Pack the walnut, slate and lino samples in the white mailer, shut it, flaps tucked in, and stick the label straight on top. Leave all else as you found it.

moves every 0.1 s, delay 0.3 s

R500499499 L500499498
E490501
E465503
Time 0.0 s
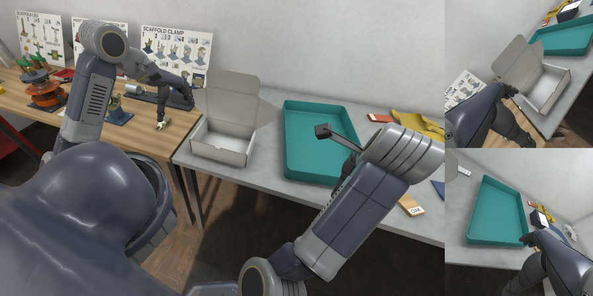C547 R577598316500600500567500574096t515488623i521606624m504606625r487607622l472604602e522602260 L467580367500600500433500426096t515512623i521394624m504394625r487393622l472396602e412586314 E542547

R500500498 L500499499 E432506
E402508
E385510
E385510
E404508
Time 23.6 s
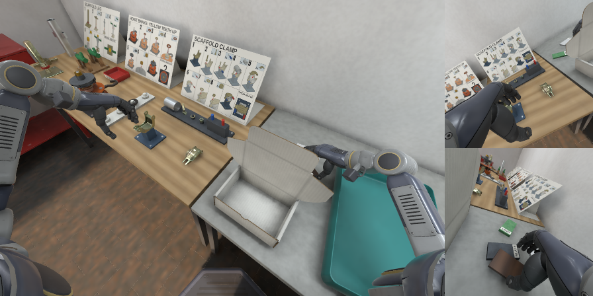C550 R578637342477597509456482588064t515507624i521586625m504586625r487587622l472589609e607610240 L425598354517598493441505419064t515492625i521414625m504414625r488413622l473411609e386590274 E500550

R501509499
R500505499e500500500
R500502499e501499500
Re501499500
Rt501506500i500495500m500496500r500496500l500495500
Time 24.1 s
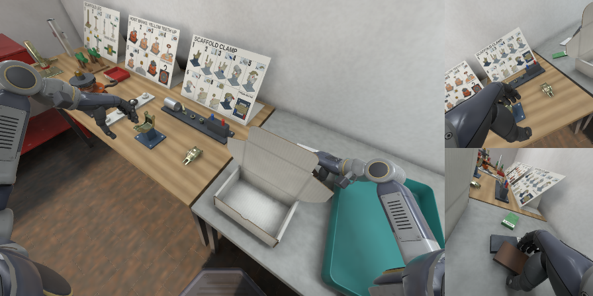C550 R578646341477597508459483590064t515507624i521586625m504586625r487587622l472589609e603613238 L425598354517598493441505419064t515492625i521414625m504414625r488413622l473411609e386590274 E500550

Rt501513500i500487500m500488500r500489500l500487500
Rr500488500
Rt500504500i500495500m500489500r500495500l500496500
Rt500504500m500503500
Rt501516498i500492499m500503500r500498499l500501500
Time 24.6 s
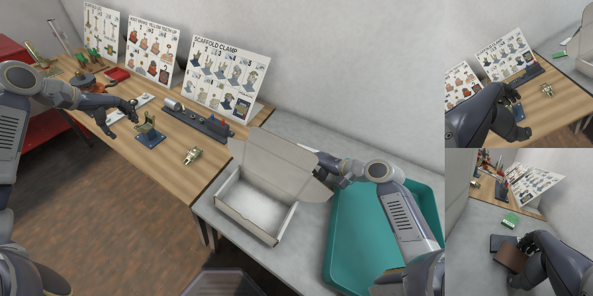C550 R578646341477597509459482590059t515510624i521583625m504586625r487584622l472585609e604613238 L425598354517598494441505419064t515492625i521414625m504414625r488413622l473411609e387590274 E500550

R500501499500500500500t501527494i500486498m500499499r500496499
Rt502529493i500484497m500495499
R500499500t502530492i499480496m500492498r501496499l500498500
R500495500l500496500
R500488499
R500476498t501529492m500494499
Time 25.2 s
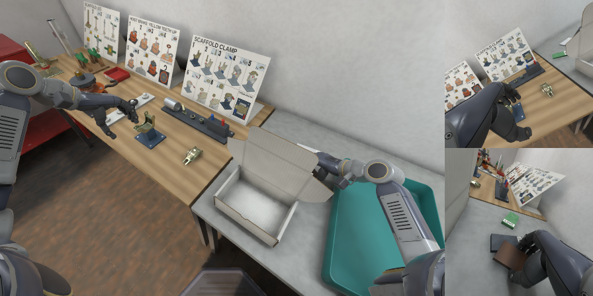C550 R578647341477597509459482590045t516518624i521578625m504579625r487577622l472577609e603613238 L425598354517598494441505419064t515492625i521414625m504414625r488413622l473411609e386590274 E500550

R502466496499501499500t501528492i500481496
R506460489496504495500t501527493e520478501
R510457482494506491500t501525494i500482497m501495499r500497500
R511464482494506491500t500525494
R508476486495505493500t500524494i500483497
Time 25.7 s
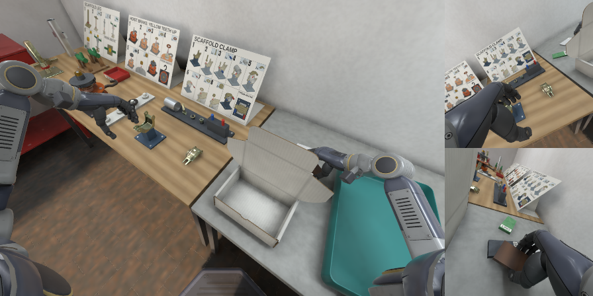C550 R578637341477597508460483590044t516518624i520578625m504578625r488577621l472574609e607610239 L425598354517598493441505419064t515492625i521414625m504414625r488413622l473411609e386590274 E500550

R504488492497503496500t500523495i500484497
Rt501522495m500496499
hold
Rt501521495i499485497
R500499499t501522495
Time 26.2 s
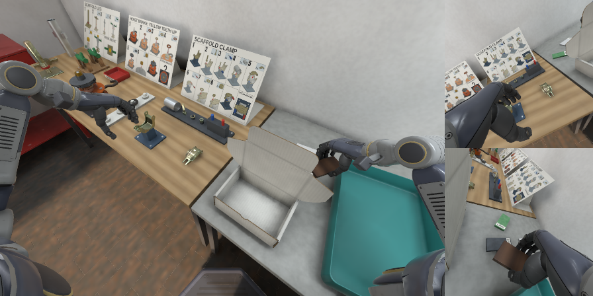C550 R583622333491600500467497594044t515518624i521577626m505578625r487577622l472574609e615599239 L425598354517598494441505419064t515492625i521414625m504414625r488413622l473411609e386590274 E500550

Rt501523495i500484497
Rt501525494i500483497m500495499 B500501497
B500503488
B499507474
B499511461
B499514450
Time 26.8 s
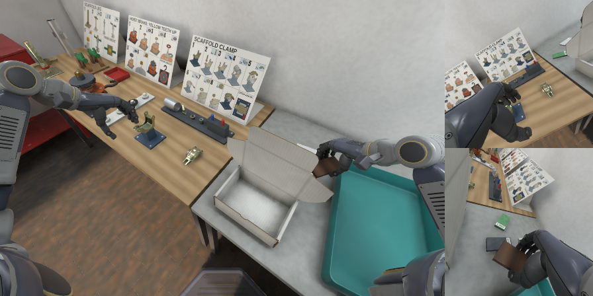C550 R583621333491600500467497594044t515518624i521577625m504578625r487577622l472574609e615599239 L425598354517598494441505419064t515492625i521414625m504414625r488413622l473411609e386590274 E500550

B500516442
B500518434
B499519429
B499519427
B499519428
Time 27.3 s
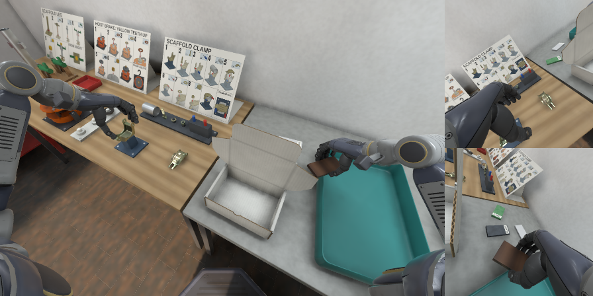C550 R583621333491600500467497594044t515518624i521577625m504578625r487577622l472574609e615599239 L425598354517598494441505419064t515492625i521414625m504414625r488413622l473411609e386590274 E500550

B499519431
B499517437
B500515445
B500512454
B499509466
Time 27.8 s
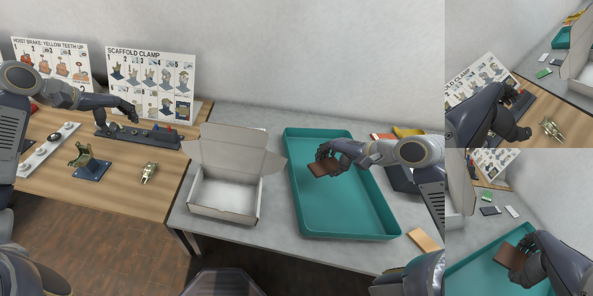C550 R583621333491600500467497594044t515518624i521577625m504578625r487577622l472574609e615599239 L425598354517598493441505419064t515492625i521414625m504414625r488413622l473411609e386590274 E500550

B499506479
B500503491
hold
hold
hold
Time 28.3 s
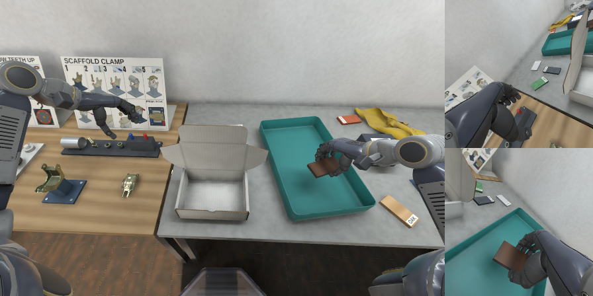C550 R583621333491600500467497594044t515518624i521577625m504578625r487577622l472574609e615599238 L426598354517598493441505419064t515492625i521414625m504414625r488413622l473411609e387590274 E500550

hold
hold
R492499495499501499500 L505503502
R483499491498502498500 L513509506
R469500484496504496500 L523517511
